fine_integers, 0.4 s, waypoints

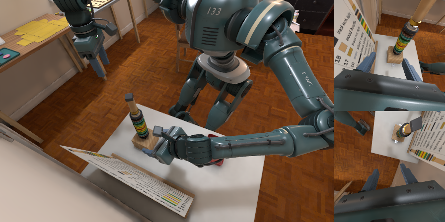R 506 -68 398, 0 0 -100, 59 80 0, 59. L 498 189 221, 27 -75 -61, -94 -34 0, 74. Base. Camera 580 454 728, -31 -53 -79, -80 59 -8
50595,-6835,39841,-9822,-29830,38,5948,49753,18885,22079,19918,-14023,9900,7420,0,0,0

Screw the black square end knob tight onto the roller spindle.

done
